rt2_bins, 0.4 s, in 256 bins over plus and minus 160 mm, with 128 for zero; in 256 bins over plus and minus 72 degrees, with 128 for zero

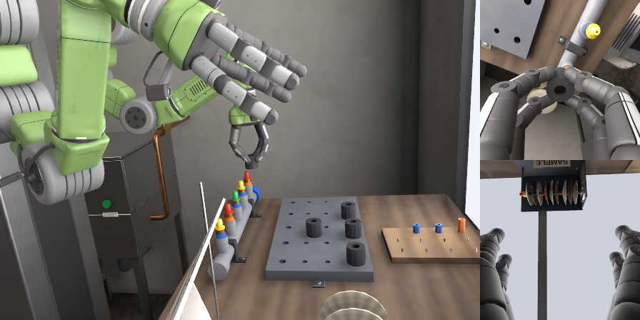R 567 -362 368, 82 0 -57, 0 100 0, 126, tips 18 -74 147, 18 74 147, -18 74 147, -18 -74 147. L 405 217 136, 1 0 -100, -91 -41 -1, 8, tips 19 12 146, 18 -12 146, -18 -12 146, -18 13 146. Base. Camera 613 -794 409, -22 94 -26, 97 20 -10

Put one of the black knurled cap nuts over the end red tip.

0 128 128 128 128 128 128 0 128 128 128 128 128 128 128 128 128 128 128 128 118 129 126 128 128 154 255 128 128 128 128 128 128 128 127 128 128 129 128 128 128 128
